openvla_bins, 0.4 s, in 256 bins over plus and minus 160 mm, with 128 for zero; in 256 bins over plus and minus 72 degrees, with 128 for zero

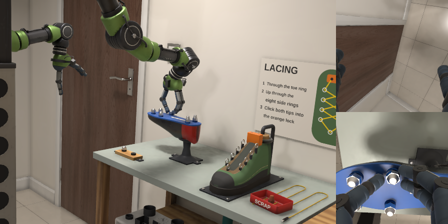R 14 -9 1751, -5 98 19, 81 15 -56, 20, tips 0 -19 145, 12 18 146, -12 19 147. L -438 -136 1864, 28 77 57, -56 61 -56, 126, tips 0 75 145, 12 -74 147, -12 -74 147. Base. Camera 1287, 6 -98 -19

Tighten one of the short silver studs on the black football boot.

127 128 128 128 124 127 46 128 127 128 128 129 128 128 128 128 128 128 128 128 128 128 255 128 128 128 128 128 128 128 128 128 128 128 128
